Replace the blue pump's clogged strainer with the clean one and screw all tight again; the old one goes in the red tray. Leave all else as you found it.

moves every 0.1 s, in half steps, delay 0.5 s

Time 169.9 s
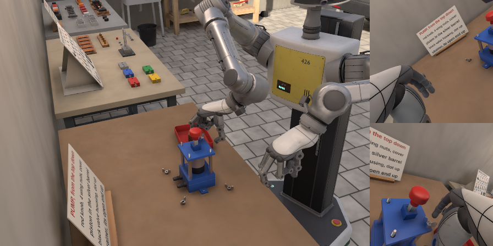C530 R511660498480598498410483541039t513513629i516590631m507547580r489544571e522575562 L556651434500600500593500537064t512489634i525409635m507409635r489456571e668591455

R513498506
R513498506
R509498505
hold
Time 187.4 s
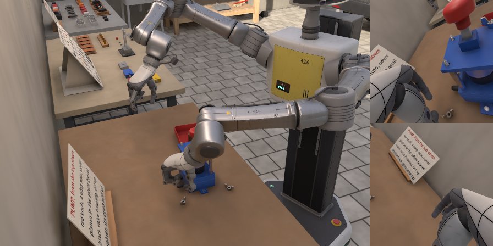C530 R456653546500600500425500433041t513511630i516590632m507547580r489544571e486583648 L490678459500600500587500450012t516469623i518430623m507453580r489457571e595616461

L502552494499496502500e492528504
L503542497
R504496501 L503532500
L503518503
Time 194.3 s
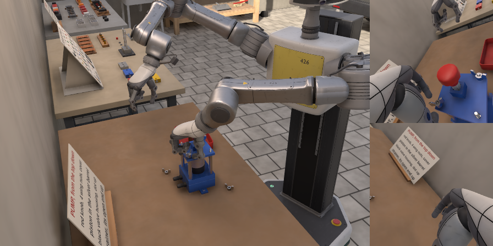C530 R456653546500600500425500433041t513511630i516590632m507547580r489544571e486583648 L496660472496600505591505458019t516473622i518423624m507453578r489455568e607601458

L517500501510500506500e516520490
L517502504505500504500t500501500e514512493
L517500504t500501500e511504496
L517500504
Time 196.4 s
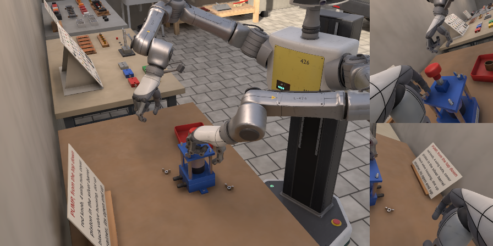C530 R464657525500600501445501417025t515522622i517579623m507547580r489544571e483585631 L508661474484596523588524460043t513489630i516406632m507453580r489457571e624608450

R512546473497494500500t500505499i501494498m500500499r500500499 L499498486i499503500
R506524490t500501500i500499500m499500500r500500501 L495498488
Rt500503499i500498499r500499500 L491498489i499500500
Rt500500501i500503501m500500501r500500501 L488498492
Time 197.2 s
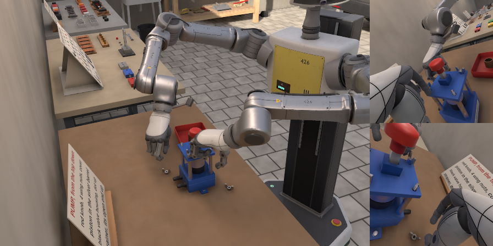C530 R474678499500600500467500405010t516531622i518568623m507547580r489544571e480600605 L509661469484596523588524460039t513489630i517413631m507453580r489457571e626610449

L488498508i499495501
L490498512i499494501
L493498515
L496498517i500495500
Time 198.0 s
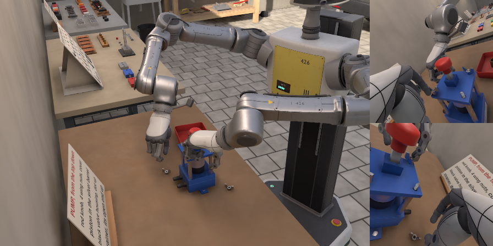C530 R474678499500600500467500405012t516531623i518571624m507547580r489544572e480600606 L504661468484596523588524460040t513489630i516411632m507453580r489457571e621612450

L513498516
L514498514i503501500
L517498511i503503500
L518498507i502505500
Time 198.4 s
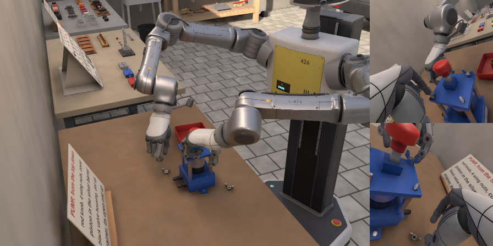C530 R474678499500600500467500405012t516531623i518571624m507547580r489544572e480600606 L503661471484596523589524460042t513489630i515408632m507453580r489457571e620610451

L517498501i501506500
L517498499i501506500
L517498496i501507500
L515500492i500508499
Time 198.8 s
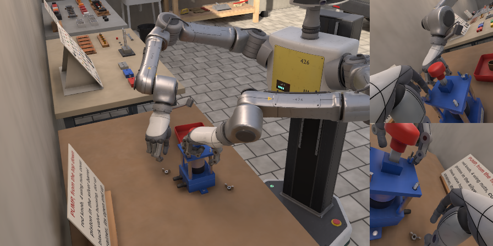C530 R474678499500600500467500406012t516531623i518571624m507547580r489544572e480600606 L505661474484596523589524460044t513489630i515404631m507453580r489457571e622609451

L512500489
L507498485
L504498485i499504500
L500498487i499503500
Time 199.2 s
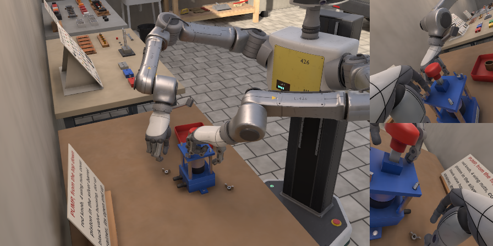C530 R474678499500600500467500406012t516531623i518571624m507547580r489544572e480600606 L508661474484596523588524460043t513489630i517405631m507453580r489457571e624609450

L498498487i499501500
L495498488
L492500491i498499501
L490500494i498498501
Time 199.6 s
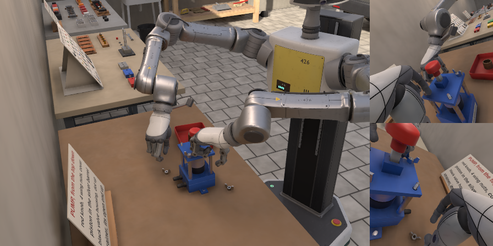C530 R474678499500600500467500406012t516531623i518571624m507547580r489544572e480600606 L510661472484596523588524460040t513489630i518411631m507453580r489457571e626609449

L488498495i498497501e478504505
L486498498e479502506
L487498502i499496500e478504505
L488498508e480504504
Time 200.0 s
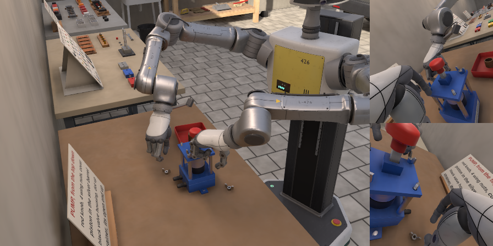C530 R474678499500600500467500406012t516531623i518571624m507547580r489544572e480600606 L509661469484596523588524460039t513489630i517413631m507453580r489457571e625611449

L489498509i499495499e480504504
L494498508e486504504
Le490504502
Li500495500
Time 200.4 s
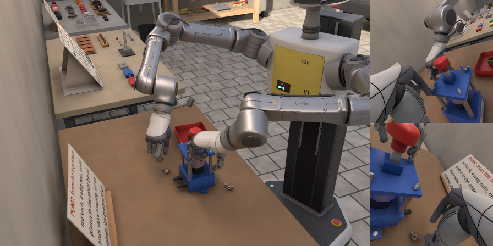C530 R474678499500600500467500405012t516531623i518571624m507547580r489544572e480600606 L507661467484596523588524460040t513489630i516412632m507453580r489457571e623611450

L500498503
Li501495500
hold
R500498503 Li501496500
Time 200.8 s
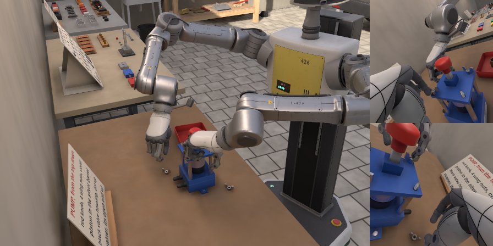C530 R474678499500600500467500405012t516531623i518571624m507547580r489544572e480600606 L504661468484596523588524460040t513489630i515411631m507453580r489457571e621611451

hold
hold
R500498503
hold
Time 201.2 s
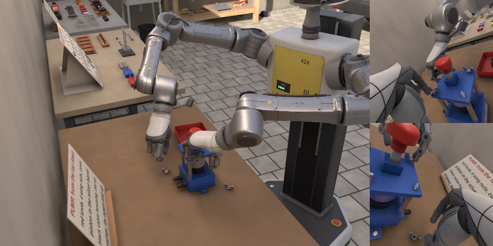C530 R474678499500600500467500406012t516531623i518571624m507547580r489544572e480600606 L504661468484596523588524460041t513489630i515410631m507453580r489457571e621611451

hold
L498498509i501498500
L496498515
L497498519
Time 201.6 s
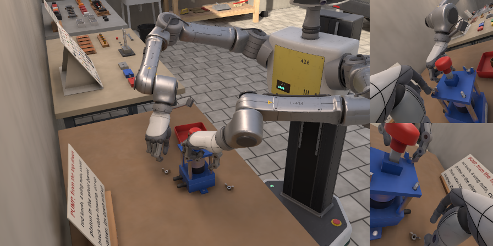C530 R474678499500600500467500406012t516531623i518571624m507547580r489544572e480600606 L504661468484596523588524460042t513489630i516409631m507453580r489457571e621611451

L500498518i501497501
L503498518
L504498520i501498501
L509500518i501500500
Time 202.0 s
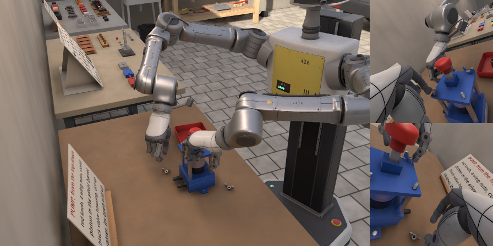C530 R474678499500600500467500406012t516531623i518571624m507547580r489544572e480600606 L504661469484596523588524460041t513489630i516409631m507453580r489457571e620611451

L513500516
L515498513i502502500
R503498503 L516498509i502504500
L517500504i501505500
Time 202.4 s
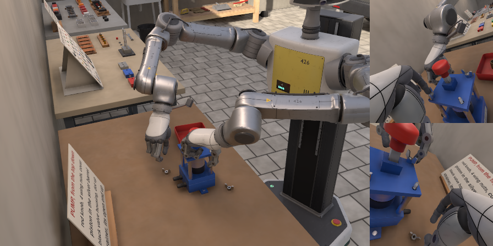C530 R474678499500600500467500405012t516531623i518571624m507547580r489544572e480600606 L504661471484596523589524460042t513489630i516407632m507453580r489457571e620610451

L517500501i501506500
L515500497
L516500493i501507499
L513500490i500507499
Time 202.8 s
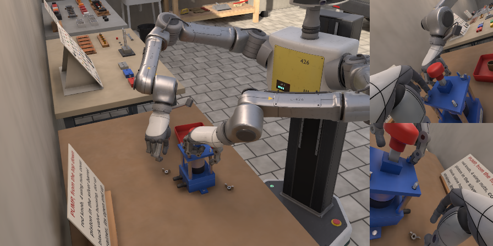C530 R474678499500600500467500406012t516531623i518571624m507547580r489544572e480600606 L505661474484596523589524460043t513489630i516405632m507453580r489457571e622609451

L510500488e503502500
L507498485i499505500
L504498485
L502500486
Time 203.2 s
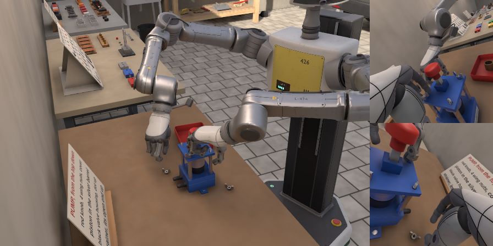C530 R474678499500600500467500406012t516531623i518571624m507547580r489544572e480600606 L508661474484596523588524460043t513489630i517406632m507453580r489457571e624609450

L496500486i499501500
L495498488i498500500
L492498491i498499500
L490498494i498498500
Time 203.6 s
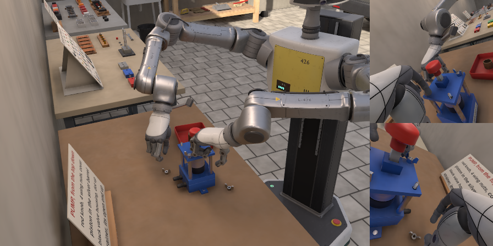C530 R474678499500600500467500406012t516531623i518571624m507547580r489544572e480600606 L510661471484596523588524460040t513489630i517412631m507453580r489457571e626609450

L487500497i499497500
L487500500i499496500
L487500502
L488498505i499495500
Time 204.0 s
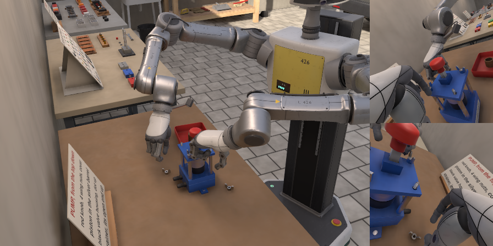C530 R474678499500600500467500406012t516531623i518571624m507547580r489544572e480600606 L509661468484596523588524460039t513489630i517413631m507453580r489457571e625610449

L489498509
L491498513i499495500
L493498515i500495500
L496498517
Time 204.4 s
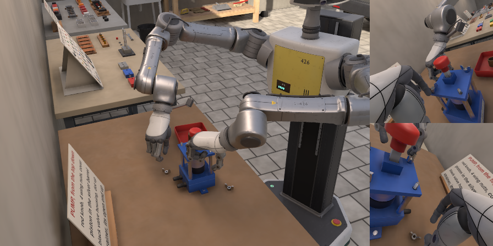C530 R474678499500600500467500405012t516531623i518571624m507547580r489544572e480600606 L506662467484596523588524460040t513489630i516412631m507453580r489457571e623611450

L499498520i501495501
L503498521i501495501
L507498519
L510498519i502498500
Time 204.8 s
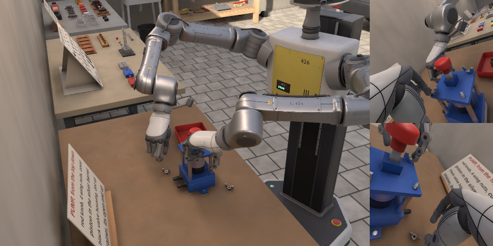C530 R474678499500600500467500405012t516531623i518571624m507547580r489544572e480600606 L504662469484596523588524460040t513489630i515411631m507453580r489457571e620612450

L513498516i502500500e502494501
L515498513i503502500
L516498509i502504500
L516498506i502505500
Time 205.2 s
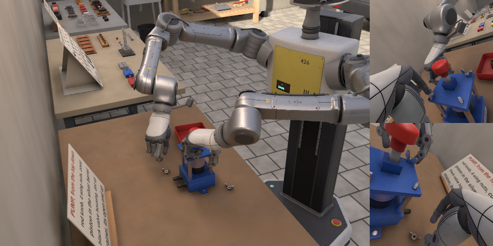C530 R474678499500600500467500405012t516531623i518571624m507547580r489544572e480600606 L504662472484596523589524460043t513489630i515407632m507453580r489457571e620611451

L517498501i501506500
L517498499i501507500
L517498496i501508500
L515498492i501509499
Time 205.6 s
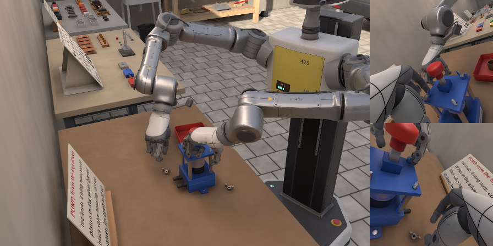C530 R474678499500600500467500406012t516531623i518571624m507547580r489544572e480600606 L505662474484596523589524460044t513489630i516404632m507453580r489457571e622609451

L513498488i500510499
L510498485i500511499
L507498482i499511499
L504498480i499512499
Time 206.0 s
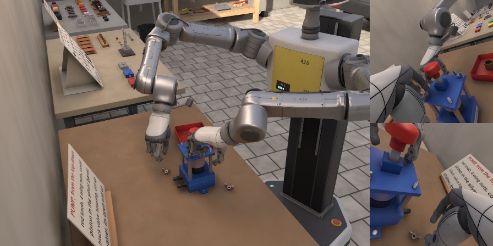C530 R474678499500600500467500406012t516531623i518571624m507547580r489544572e480600606 L508662474484596523588524460044t513489630i517404632m507453580r489457571e624608450

L502498479i498513499
L503498481i498514499
Li496515499
hold
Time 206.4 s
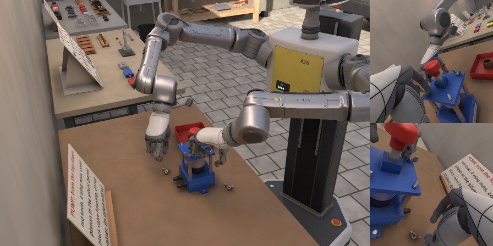C530 R474678500500600499467500406012t516531623i518571624m507547580r489544572e480600606 L509662472485596523588524459044t513489630i518405631m507453580r489457571e626609450

Li495515498
Li495515498
Li495515498
Li496516498
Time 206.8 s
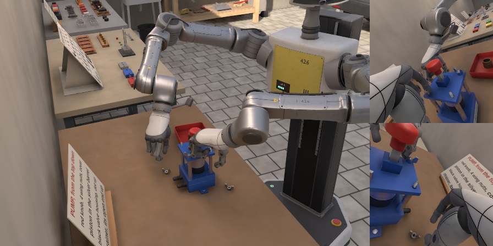C530 R474678500500600499467500406012t516531623i518571624m507547580r489544572e480600606 L509662471485596523588524458043t513489630i520406632m507453580r489457571e625611450

R501510498502502501500 L505498491i496516498
R498534499502508501500 L506494505i495516498
R498550499500510500500 L505480510
R498554499500510500500 L504460501i498512498e500472506
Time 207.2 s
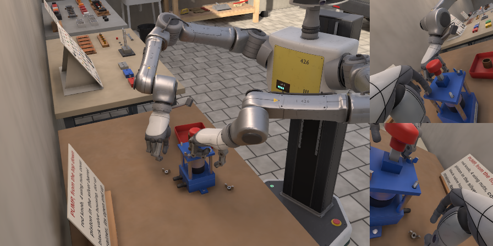C530 R474678500500600499467500406012t516531623i518571624m507547580r489544572e480600606 L509662471485596523587524458042t513489630i519407632m507453580r489457571e625611450

R499546502500508503500 L496450483494496498500i498503499e487468510
R500538503 L483456465483498489500i499492501
R500526503 L477470449474498481500i500489501
R499514504500500500500 L483478443468496478500i501490501
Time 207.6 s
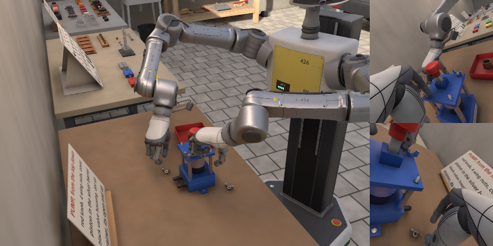C530 R473683499500600500464500407012t516531623i518571624m507547580r489544572e480601605 L509661473485596523588524458039t513489630i515415631m507453580r489457571e625610450

L503484444473490482500
L531488451485478490500e513470506
L559494453495466496500e555470494
L577500458498462499500e577474489
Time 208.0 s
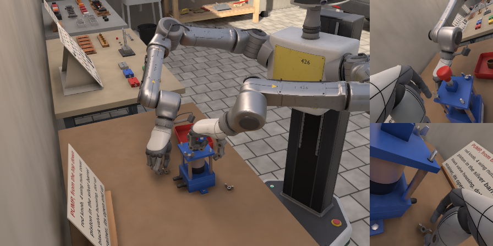C530 R473693499499600500460500408012t516531623i518571624m507547580r489544572e480604601 L507652467490598515589516458038t513489630i515417631m507453580r489457571e623604452

L588502462500462500500e587476490
L588504464500464500500
L588504464500464500500
L588504464500462500500
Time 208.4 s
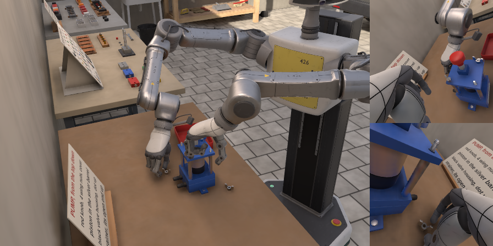C530 R472694499500600500460500408012t516531623i518571624m507547580r489544572e480605601 L510650455500600501595500468041t513489630i516410631m507453580r489457571e619596455

L589504466500462500500
L589504466498462499500e576496507
L584504466500464497500e566498509
L573504470501470498500e556502508
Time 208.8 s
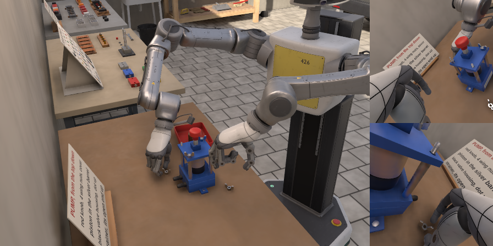C530 R473694499500600500460500408012t516531623i518571624m507547580r489544572e480605601 L528651446500600501600500496041t513489630i516410631m507453580r489457571e638591453

L552502479500478500500
L525500492498488499500
hold
hold
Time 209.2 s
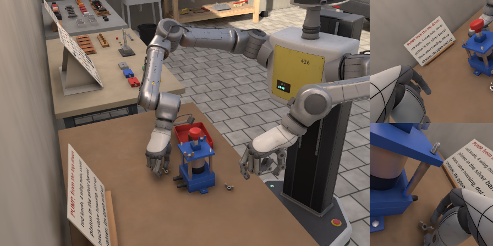C530 R473694499500600500460500408012t516531623i518571624m507547580r489544572e480605601 L547652438499600500597501524041t513489630i516410631m507453580r489457571e658589454

hold
hold
hold
hold
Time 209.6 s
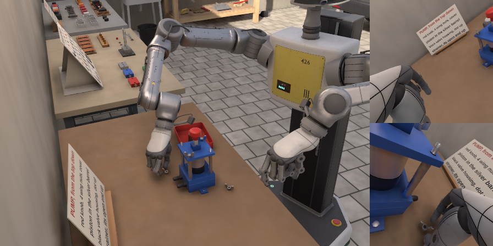C530 R473694499499600500460500408012t516531623i518571624m507547580r489544572e480605601 L556653434500600500593500538041t513489630i517410631m507453580r489457571e668590456

L499498504
hold
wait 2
Rt501504500i500497500
Rt501506500i500495500
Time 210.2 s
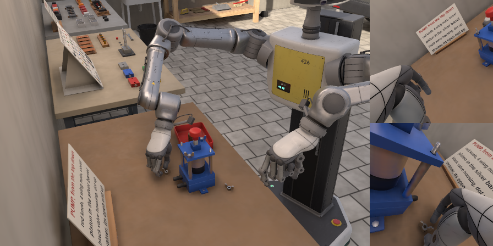C530 R473694499499600500460500408012t516531623i518571624m507547580r489544572e480605601 L556653434500600500593500537041t513489630i517410631m507453580r489457571e668590456

Rt501506500i500495500
Rt501506500i500495500
Rt501506500i501495500
Rt501506500i501495500
Rt501506500i501495500
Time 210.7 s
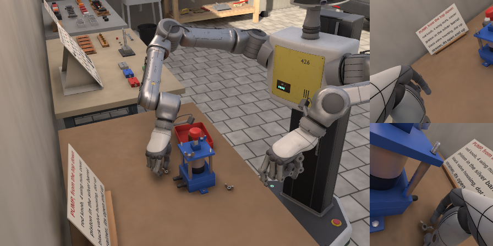C530 R473694499500600500460500408009t517533623i518569624m507547580r489544572e480605601 L556653434500600500593500537041t513489630i517410631m507453580r489457571e667589455

Rt501505500i500495500
R500492503t500501499i499499499
R500480503t501506497i501494496m500500499r500500498
R502460501t501513494i502487493m500500497r500500497
